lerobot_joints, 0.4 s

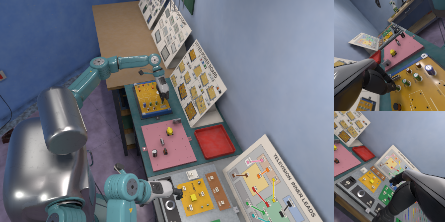R joints 137 65 -73 130 98 -102 65, 402 -253 1120, 0 0 -100, 100 0 0, 96, tips 15 -12 123, 21 106 124, 4 106 125. L joints 104 58 -88 66 126 -77 -70, 583 357 916, 2 -4 -100, -26 96 -5, 0, tips 14 -41 125, 17 -51 125, 6 -44 69. Torso joints 194. Base. Camera 317 -536 1916, 20 61 -76, 96 -28 3
{"right_j1.pos": 137.4, "right_j2.pos": 65.2, "right_j3.pos": -73.1, "right_j4.pos": 129.9, "right_j5.pos": 98.2, "right_j6.pos": -101.6, "right_j7.pos": 65.3, "right_grip.pos": 100, "right_thumb_x.pos": 15.0, "right_thumb_y.pos": -12.0, "right_thumb_z.pos": 123.1, "right_index_x.pos": 21.2, "right_index_y.pos": 105.6, "right_index_z.pos": 124.3, "right_middle_x.pos": 4.0, "right_middle_y.pos": 106.3, "right_middle_z.pos": 125.3, "left_j1.pos": 103.9, "left_j2.pos": 57.8, "left_j3.pos": -87.8, "left_j4.pos": 65.8, "left_j5.pos": 126.0, "left_j6.pos": -76.9, "left_j7.pos": -70.5, "left_grip.pos": 0, "left_thumb_x.pos": 14.2, "left_thumb_y.pos": -40.8, "left_thumb_z.pos": 124.6, "left_index_x.pos": 16.9, "left_index_y.pos": -50.9, "left_index_z.pos": 125.5, "left_middle_x.pos": 6.3, "left_middle_y.pos": -43.7, "left_middle_z.pos": 68.6, "t1.pos": 194.2, "forward.pos": 0.0, "left.pos": 0.0, "turn_left.pos": 0.0}

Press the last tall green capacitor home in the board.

{"right_j1.pos": 137.5, "right_j2.pos": 65.2, "right_j3.pos": -73.0, "right_j4.pos": 129.9, "right_j5.pos": 98.3, "right_j6.pos": -101.7, "right_j7.pos": 65.3, "right_grip.pos": 100, "right_thumb_x.pos": 15.0, "right_thumb_y.pos": -12.0, "right_thumb_z.pos": 123.1, "right_index_x.pos": 21.2, "right_index_y.pos": 105.6, "right_index_z.pos": 124.3, "right_middle_x.pos": 4.0, "right_middle_y.pos": 106.3, "right_middle_z.pos": 125.3, "left_j1.pos": 106.9, "left_j2.pos": 59.1, "left_j3.pos": -90.0, "left_j4.pos": 70.5, "left_j5.pos": 125.7, "left_j6.pos": -74.7, "left_j7.pos": -64.8, "left_grip.pos": 0, "left_thumb_x.pos": 15.2, "left_thumb_y.pos": -34.5, "left_thumb_z.pos": 124.7, "left_index_x.pos": 15.8, "left_index_y.pos": -59.0, "left_index_z.pos": 126.1, "left_middle_x.pos": 6.3, "left_middle_y.pos": -43.7, "left_middle_z.pos": 71.7, "t1.pos": 194.3, "forward.pos": -0.1, "left.pos": 0.1, "turn_left.pos": 0.0}
